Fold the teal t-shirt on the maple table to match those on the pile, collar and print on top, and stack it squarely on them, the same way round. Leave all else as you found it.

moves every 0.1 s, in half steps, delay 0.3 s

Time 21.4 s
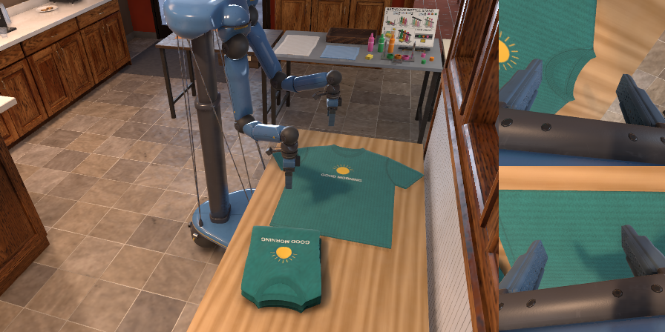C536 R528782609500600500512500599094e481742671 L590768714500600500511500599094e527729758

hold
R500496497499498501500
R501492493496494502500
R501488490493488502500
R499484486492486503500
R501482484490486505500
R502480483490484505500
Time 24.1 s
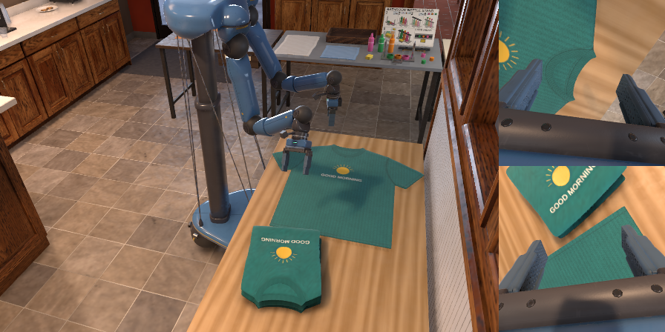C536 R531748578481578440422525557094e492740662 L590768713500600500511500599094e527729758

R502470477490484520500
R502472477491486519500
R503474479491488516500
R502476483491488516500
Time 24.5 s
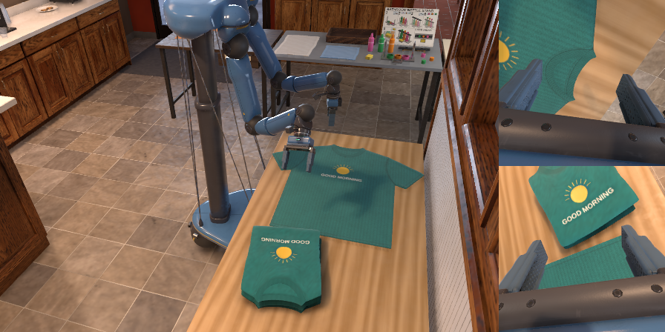C536 R532741573478570432412516544094e494739661 L590768713500600500511500599094e527729758

R501478484492490515500
R501480484493492513500
R502484486493492513500
R501486490495492512500
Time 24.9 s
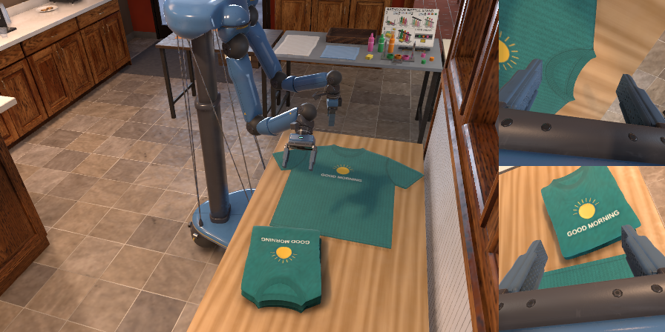C536 R532735569476562425407507535094e495739660 L590768713500600500511500599094e527729758

R501490493498494509500
R500494497
hold
hold
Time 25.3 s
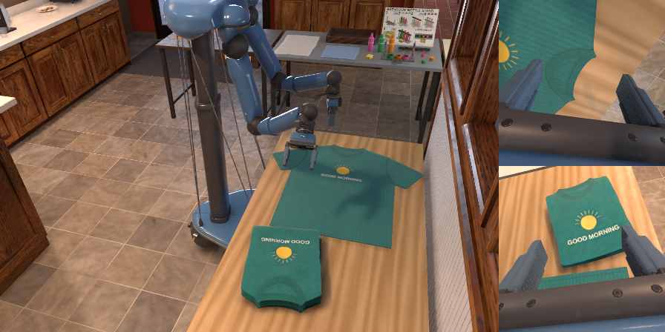C536 R533732566476557422405500530094e496738659 L590768713500600500511500599094e527729758

R500502500
R500508500 L499502501500506500500
R499514499501500499500 L496504502500512500500
R499518499504500498500 L496508502500516500500
R499520499506500497496 L496510502500518500496
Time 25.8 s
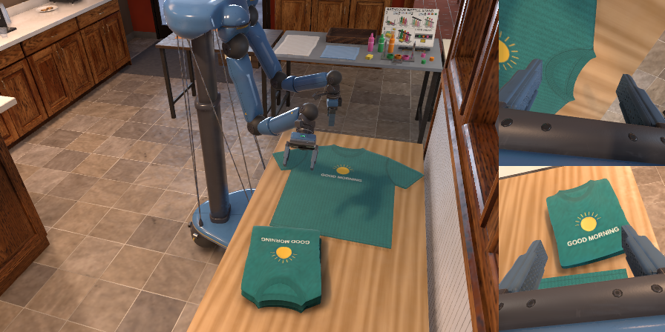C536 R533733566475557422405500530094e496738659 L590768714500600500513500599094e527729758

R499524499506500497500 L496510502500522500500
R499528499507500498494 L494510500500524500494
R499530499510500498500 L493512502500526500500
R499532499511500497500 L494514503500528500497
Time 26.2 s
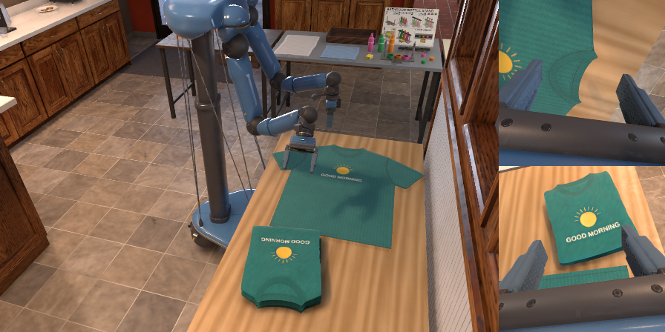C536 R533738566477561424405500530094e495739659 L589770714500600500527500596094e526730759

R499536499513500495497 L494514503500528500500
R500538500515500495495 L493514502500530500500
R500538500515500495500 L493516502500534500500
R499542499515500495497 L493516502500534500495
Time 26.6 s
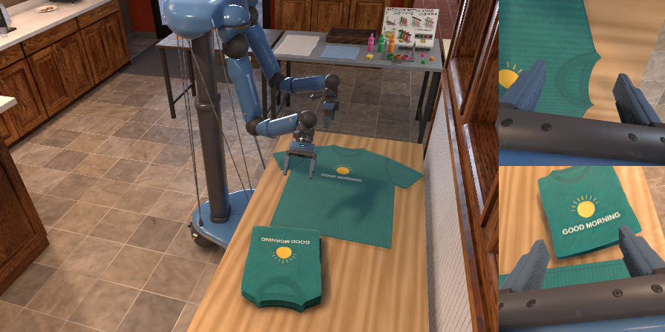C536 R532745565478567429405500530085e494739659 L588773714500600500547500588085e524731759

R497542500517500494500 L492516503500534500500
R499542501520500493497 L492518503500536500497
R500544500520500493500 L492518503500538500500
R499544499520500493497 L492518503500538500497
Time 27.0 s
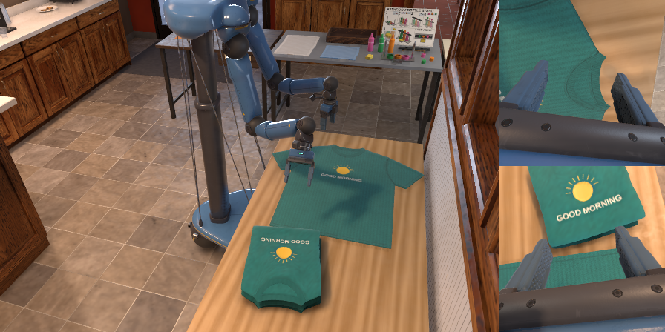C536 R532755565481576438405500530080e494738657 L586777715500600500568500573080e522732760

R500544500520500493500 L492518503500536500500
R500544500520500493500 L492518503500536500500
R499544501522500493500 L492518503500538500500
R499542501522500493495 L493518502500536500495
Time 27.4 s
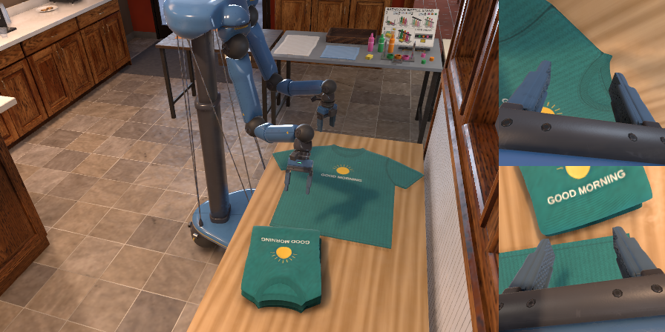C536 R532765565485586451405500530074e494738654 L584781715500600500587500550074e520733762

R500542503521500492500 L493518502500534500500
R499542501521500492497 L493516505500534500497
R500538500520500493500 L493516505500534500500
R501536501520500493500 L493516502500532500500
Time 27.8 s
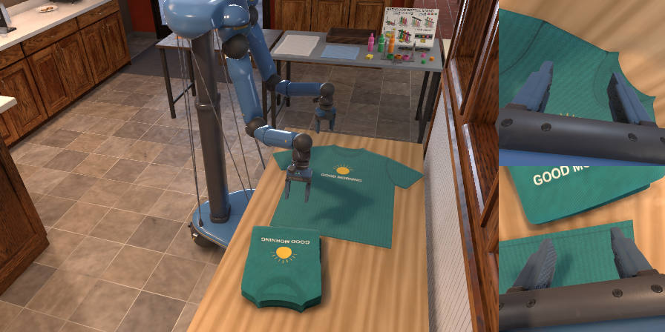C536 R532775565489593466405500530069e494736650 L583785716500600500597500524069e519734763

R500534503520500493500 L493514502500530500500
R499532501518500495497 L493514502499528499497
R500528500518500495500 L494512503499526499500
R500526500515500495500 L496510502500524500500
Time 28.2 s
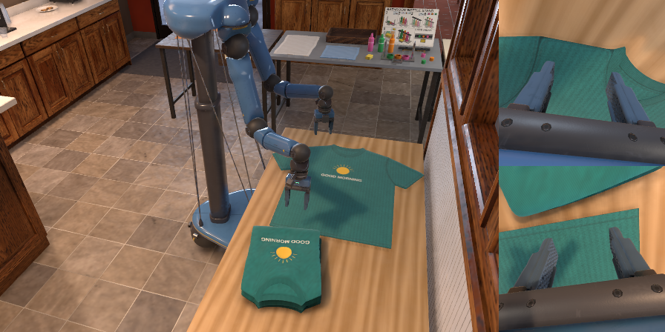C536 R532784565494598481405500530066e495734645 L581789717500600500600500498066e517735764

R500524503513500495500 L496510502500520500500
R500520503513500495497 L496510502500518500497
R499518501511500497500 L496508502500518500500
R500514500508500497500 L496506502500514500500
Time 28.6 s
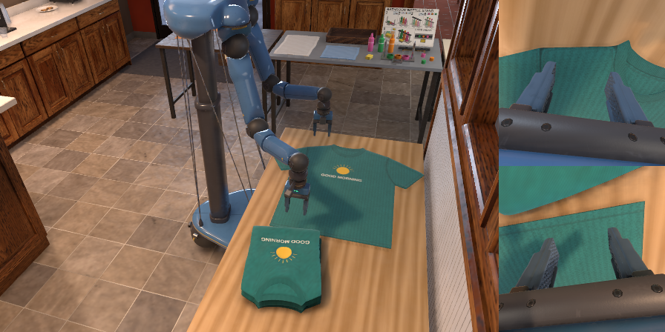C536 R532790566498600493405500530063e496732640 L580791717500600500598500480063e516736764

R500508500506500497500
L500502500500502500500
L500500500
hold
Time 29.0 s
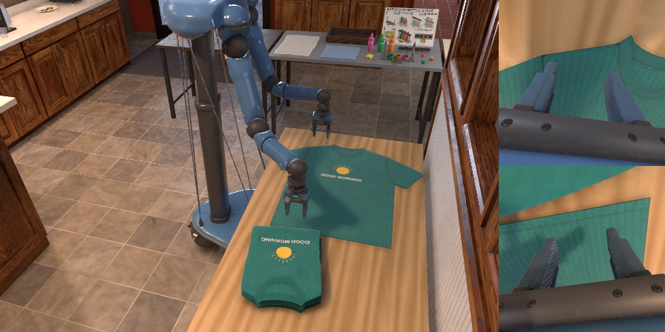C536 R532793566500600500405500530060e496730637 L580793717500600500596500470060e515736765

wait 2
R501498501
R502500504 L500500503 B500499500
R503500506 L500500506 B500498499
R505500507500498500500 L500498508 B500497498
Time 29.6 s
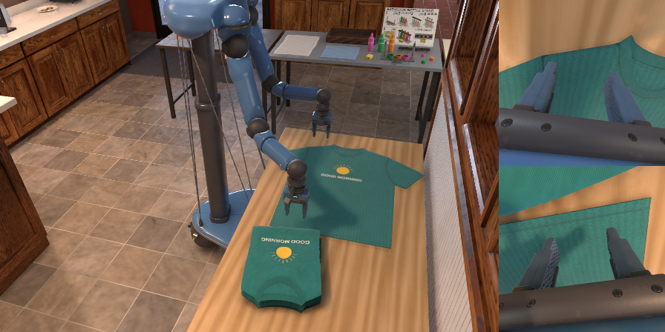C536 R532793566500600500405500530060e496730637 L580793717500600500595500470060e515736765

R505500510 L500498511 B500496498
R505500513 L502500515500498500500 B500495498
R508500515 L504500517 B500494497
R509500517500498500500 L502500518 B500493497
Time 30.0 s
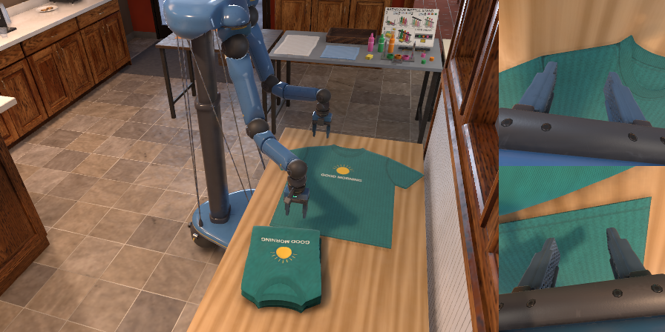C536 R532793566500600500405500530060e496731637 L580793717500600500595500470060e515736764

R511498518 L502500521 B500492497
R511500521 L502500524501498501500 B500491496
R512500525500498500500 L503498527 B499490495
R514500526 L504498528500498500500 B499490495
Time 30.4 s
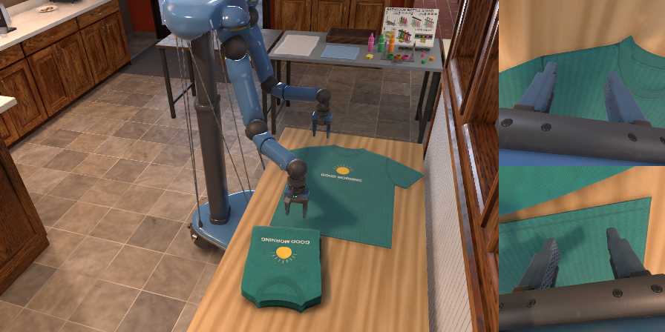C536 R532793566500600500405500530060e494732636 L580793717500600500595500470060e514737763

R514500526500498500500 L503500530 B500489495
R514500529 L503500532500498500500 B500488495
R517500532500498500500 L506500535500496500500 B500487494
R518500533500496500500 L504500537 B500487494
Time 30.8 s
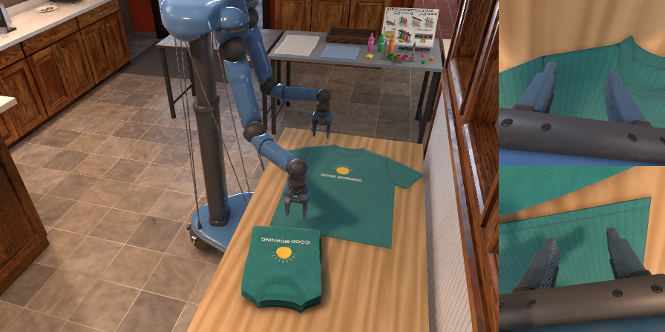C536 R532793566500600500405500530060e492734636 L580793717500600500595500470060e512738760

R518500533 L503500538501498499500 B500486494
R518500533500498500500 L505500539501498499500 B499485493
R519500536 L506498541500496500500 B499485493
R517498537501496499500 L503498541 B500485493
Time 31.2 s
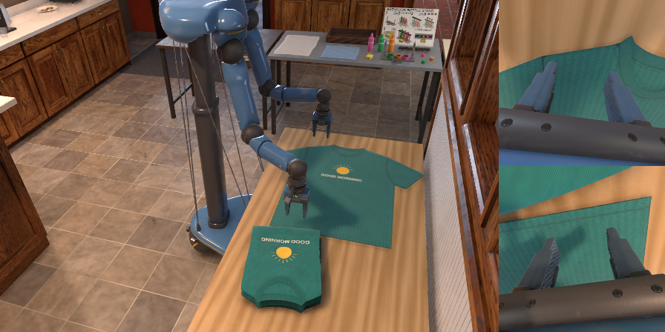C536 R533793566500600499405500530060e489736634 L580793717500600500595500470060e510739757

R519498539 L503500544500498500500 B500484493
R523500540501498501500 L506500544500498500500 B500484492
R522500539501496501500 L508500542500496500500 B500484493
R520500540 L506500544 B500484493
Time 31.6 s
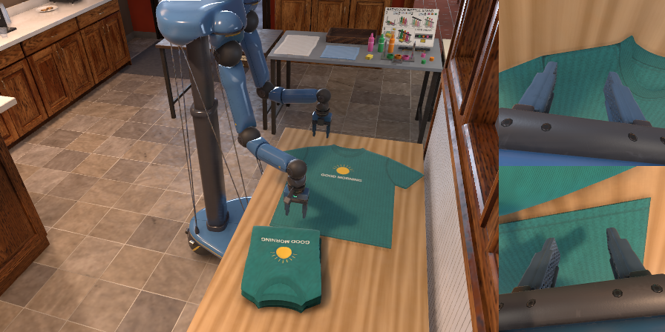C536 R532793566500600500405501530060e485738631 L579793717500600500595500470060e508740752

R522500542500498500500 L506500546501498499500 B499483492
R522500542500498500500 L505500548501496499500 B499483492
R520500540501496499500 L505498545 B499483493
R522500539 L505498545501498501500 B500483493
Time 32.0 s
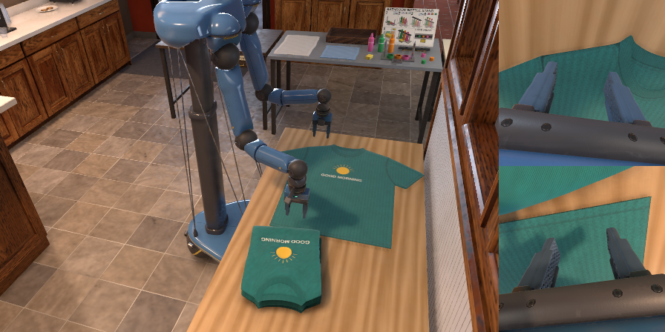C536 R532793566500600500405500530060e482739628 L580793717500600500595500470060e505741746

R522500539500498500500 L505500545501496501500 B500484492
R520500540500496500500 L506502544500496500500 B500484492
R520498540500496500500 L506500544 B500484493
R522498539 L505498542500498500500 B500484493
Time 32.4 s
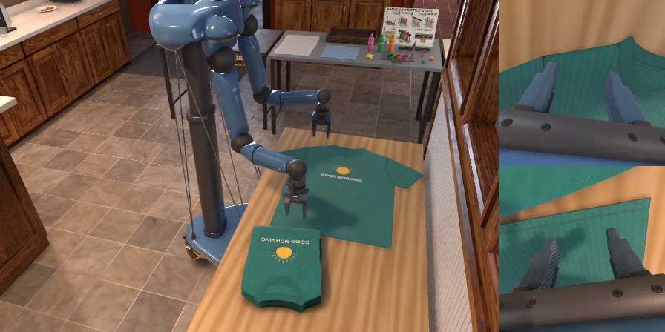C536 R532793566500600500405500530060e478740624 L580793717500600500595500470060e504741740

R520500537500498500500 L503498541500496500500 B499485493
R519500536500496500500 L505500539 B499485493
R517500535 L505500539501498499500 B500485493
R518500533501498499500 L505500539 B500486493
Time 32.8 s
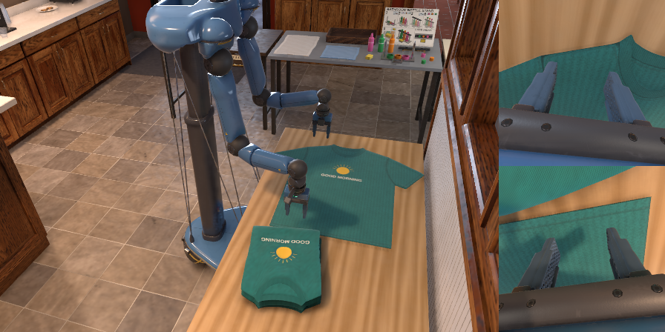C536 R532793566500600500405500530060e474740620 L580793717500600500595500470060e502741734

R518500530501498499500 L504500537500498500500 B500487494
R517500532500498500500 L506500535500496500500 B500488495
R515498530500498500500 L504500534 B500488495
R513498528500498500500 L504500531501498501500 B499489495
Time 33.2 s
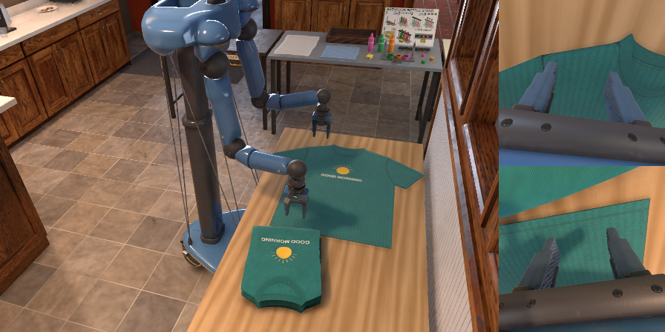C536 R532793565500600500405500531060e470741616 L580793717500600500595500469060e501741729

R512500525500498500500 L503498527 B499489495
R512500522500498500500 L503498527500498500500 B500490495
R511500521 L502500524 B500491496
R509500519500498500500 L504500520 B500492497
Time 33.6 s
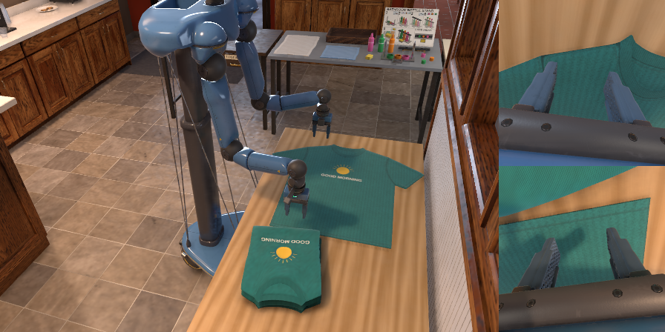C536 R532793566500600500405500530060e467741613 L580793717500600500595500470060e500741724

R511498518 L502500518 B500493497
R508498515 L502500518500498500500 B500494497
R508498512501498499500 L502500515 B500495497
R505500510 L502498510 B500496498
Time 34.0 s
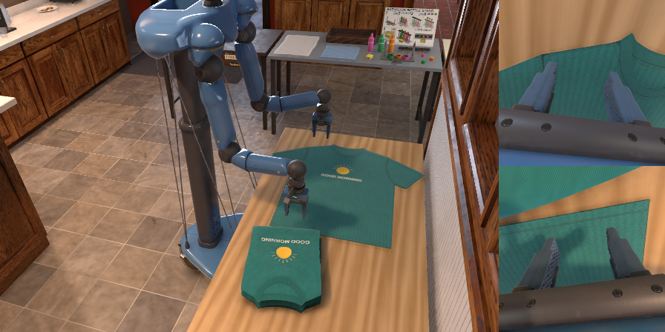C536 R532793565500600499405500530060e465741610 L580793716500600500595500469060e500741721

R503500506 L502498507 B500497499
R502500504 L500500506
R502498504
hold
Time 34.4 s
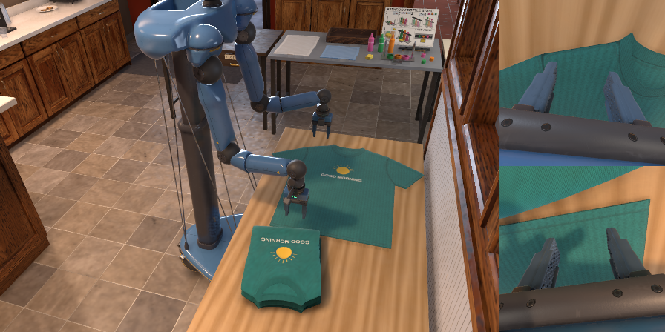C536 R532793565500600500405500530060e464741608 L580793716500600500595500469060e500741719

hold
R500500500
hold
hold
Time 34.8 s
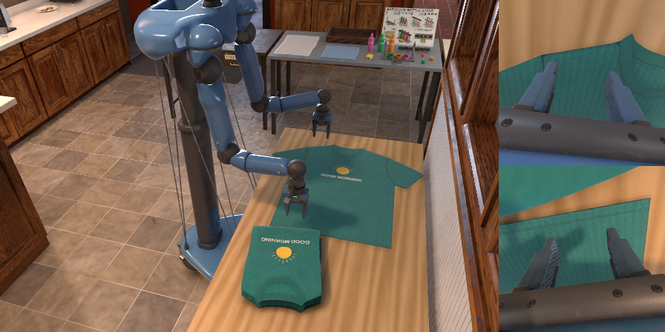C536 R532793566500600500405500530060e464741608 L580793717500600500595500469060e500741719

R500502500 L500502500
R500508500 L500508500
R500514500 L500514500
R499520499 L501520499
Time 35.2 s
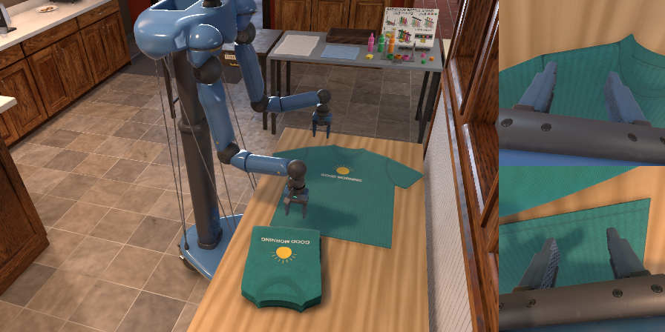C536 R532793566500600500405500530060e465741608 L580793717500600500595500469060e500741719

R497526500 L503526497
R499530499 L503528497
R499532499 L501530499
R499532499 L501534499
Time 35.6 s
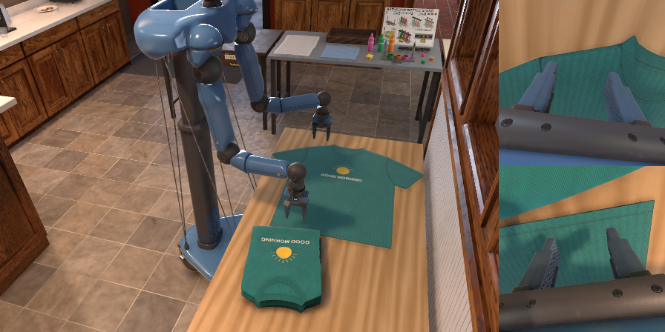C536 R532798565500600500405500530060e464741609 L580798716500600500595500469060e500741719

R499532499 L501534499
R499532499 L503530497
R499526499 L503526497
R499520499 L501522499
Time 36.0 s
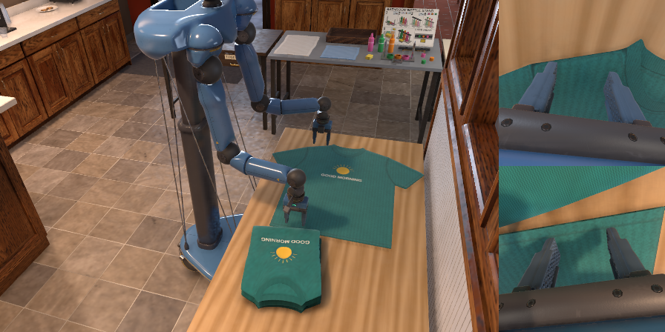C536 R532805565500600500405500530060e464741608 L580805716500600500595500469060e501741719

R500514497 L499514499
R500510500 L500508500
hold
L499506499
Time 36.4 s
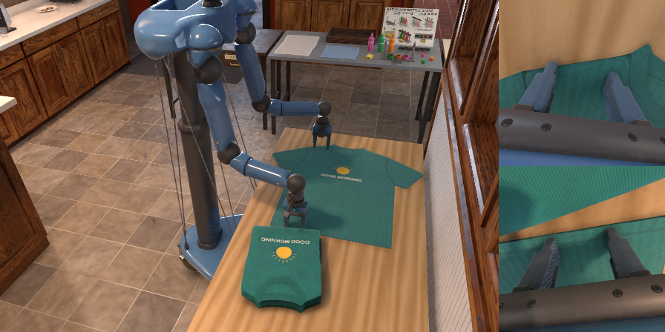C536 R531810565500600500405500530060e465741608 L581810716500600500595500470060e502741719

hold
hold
R500506500500500500492 L500506500500498500492
L500504500
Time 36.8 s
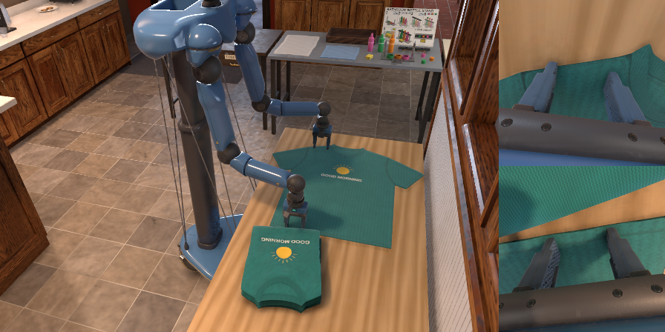C536 R531810565500600500405500530060e465741608 L581810716500600500595500470060e502741719

L499504499501500501500
L499504499501500501504
hold
hold
R500506500501500501494 L499504499500500500495
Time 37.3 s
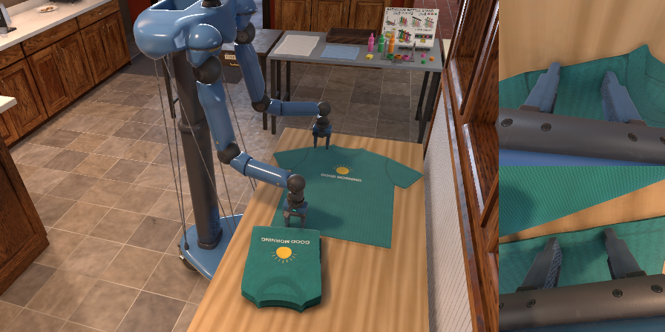C536 R531810565500600500405500530052e465741608 L581810715500600500595500470052e502741719

hold
L500504500501500501493
L500504500500500503504
hold
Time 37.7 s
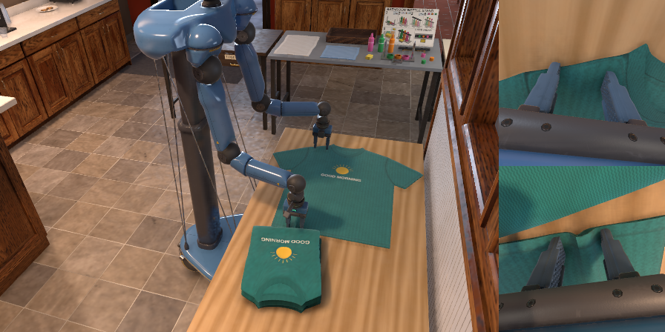C536 R532810565500600500405500530046e465741608 L581810715501600500595499470053e502741719

R499504501500500500500 L497504500500500500500
R499504501500500500494 L497504500500500500495
hold
L497504500501500501494
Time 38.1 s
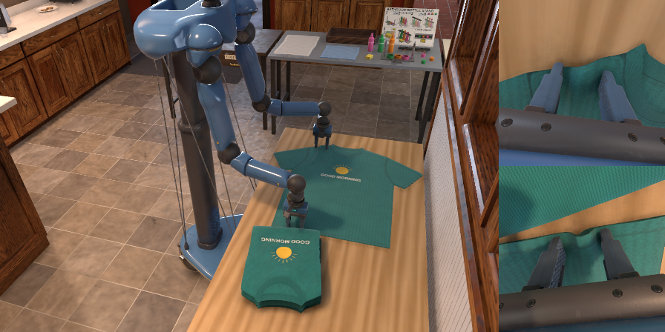C536 R531810565500600500405500530046e465741608 L581810715500600500595500470046e502741719

hold
R500506500500500500490
hold
R499504501501500501509
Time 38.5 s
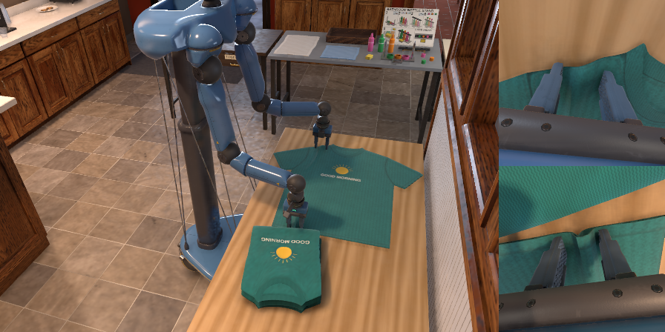C536 R531810565500600500405500530041e465741608 L581810715500600500595500470041e502741719

hold
hold
R499504501500500500500
hold
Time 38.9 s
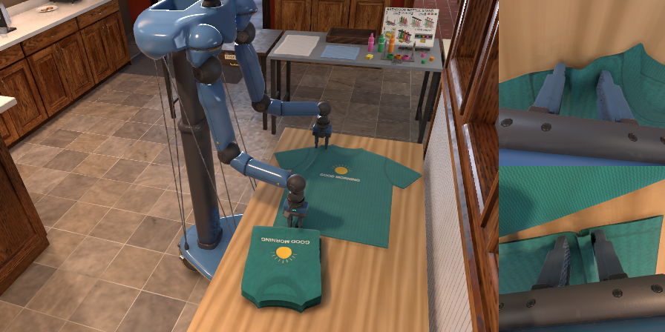C536 R532810565500600500405500530033e465741608 L581810715500600500595500470041e502741719

hold
R500506500500500500493 L500504500500500500493
hold
R499504501501500501492 L497504500
L497504500501500501504
hold
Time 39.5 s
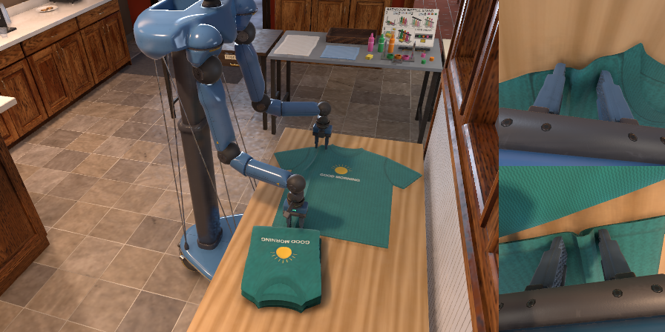C536 R532810565500600500405500530042e465741608 L581810715501600500595499470041e502741719

R500506500500500500500
R499506499500500500495 L500504500500500500494
hold
hold
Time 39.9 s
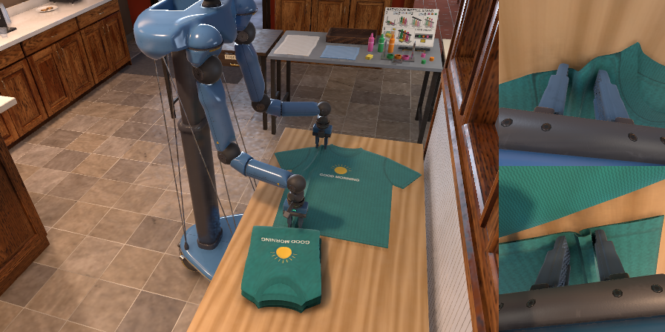C536 R532810565500600500405500530034e465741608 L581810715500600500595500470034e502741719

hold
hold
R499504501
R499504501500500500493 L497504500501500501494
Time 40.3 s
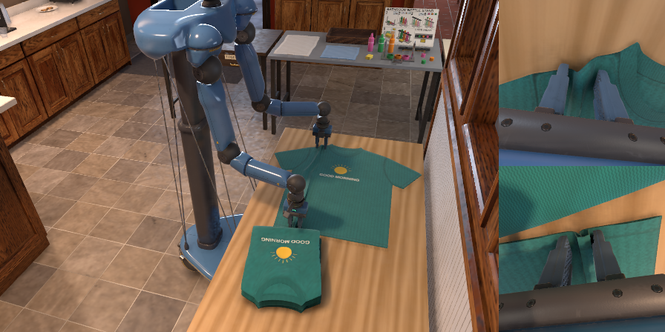C536 R532810565500600500405500530029e465741608 L581810715501600500595499470028e502741719

hold
hold
hold
R499506501501500501494 L499504501499500501494
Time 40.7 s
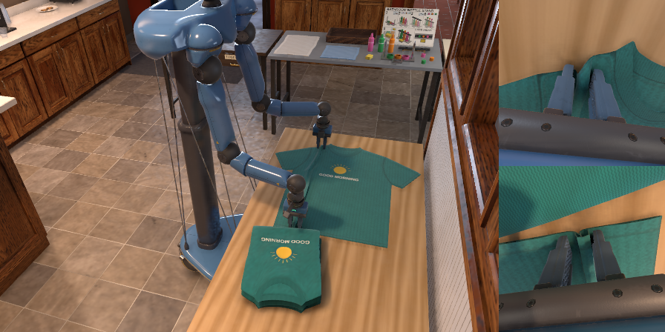C536 R531810565500600500405500530022e465741608 L581810715500600500595500470023e502741719

hold
hold
R500506500500500500494 L499504499501500501493
hold
